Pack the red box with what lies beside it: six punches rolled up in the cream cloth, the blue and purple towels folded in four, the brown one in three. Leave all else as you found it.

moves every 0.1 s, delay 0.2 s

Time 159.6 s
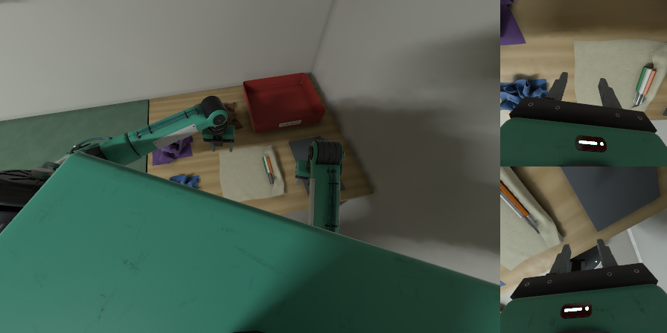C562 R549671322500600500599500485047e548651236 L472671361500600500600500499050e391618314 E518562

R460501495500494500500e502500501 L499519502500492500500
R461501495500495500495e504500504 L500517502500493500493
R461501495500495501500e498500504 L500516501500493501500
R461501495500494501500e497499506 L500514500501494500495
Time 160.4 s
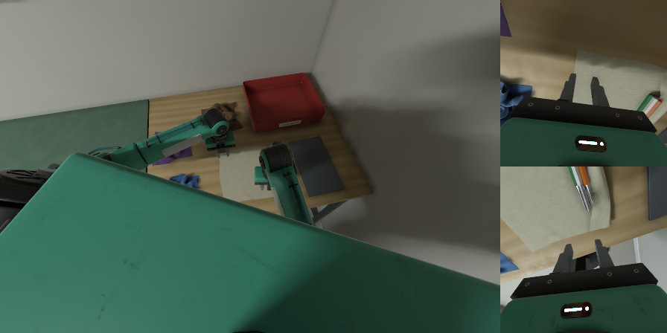C562 R515673319500600500600500502037e548651238 L471686363500600500598500520029e394624310 E518562

R465505497500495501500e508496520
R466506497500495501496e508495522
R468508497500495501500e508494524
R471509497500496501500e509492525
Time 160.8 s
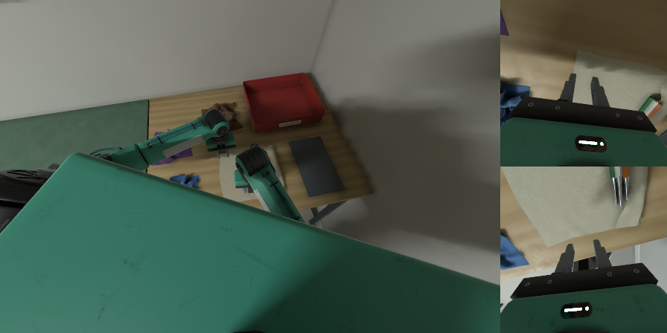C562 R499675317501600500600499510033e550649245 L471687363500600500598500521029e395624310 E518562

R483505498e516491527
R495501499e525490529
R501499500e529488530
Re528485531
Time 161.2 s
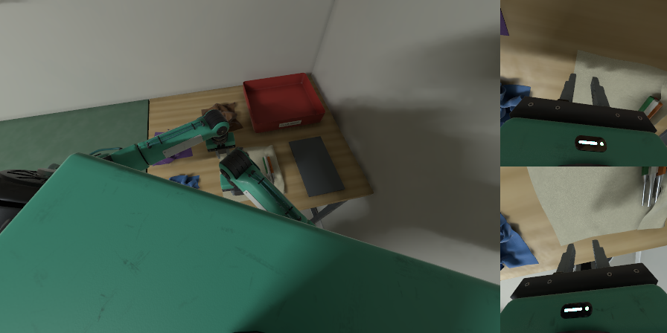C562 R489678317501600500599500514033e555646255 L471687363500600500598500521029e395624310 E518562

Re526483532
R501499499500500500500e524481532
Re522478532
Re520476532
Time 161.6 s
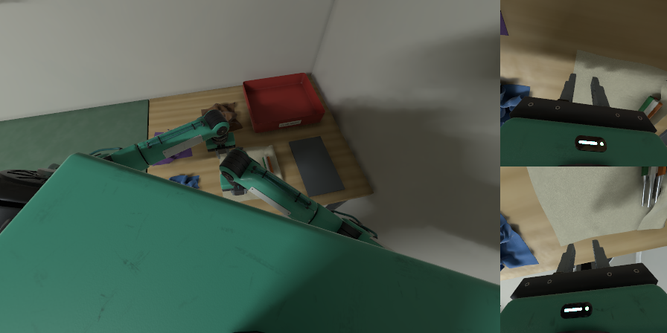C562 R489678317500600500599500514033e566640268 L471687363500600500598500521029e395624310 E518562

Re518473533
R500499500e515471532
R493502499500498501500e504475527
R484508499500497500497e490487517
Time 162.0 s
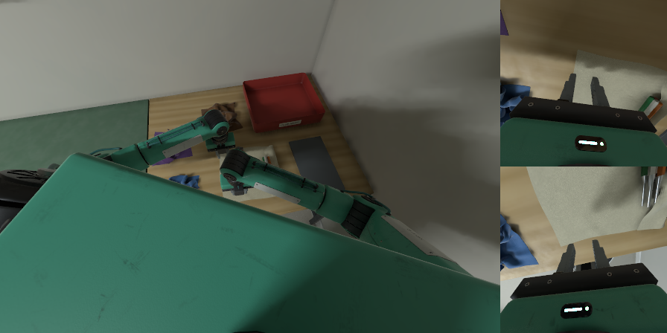C562 R489678317500600500599500514033e575631282 L471687363500600500598500521029e395624310 E518562

R480512499500497500500e481497507
R482513500500497500500e482501501
R487514500500497501500e486502499
R491513500500497501500
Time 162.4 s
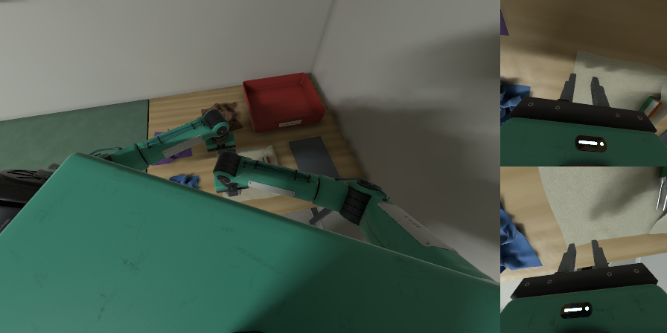C562 R483682317500600500598500518030e573624289 L471687363500600500598500521029e395625309 E518562

R496509500
R498503499
hold
hold
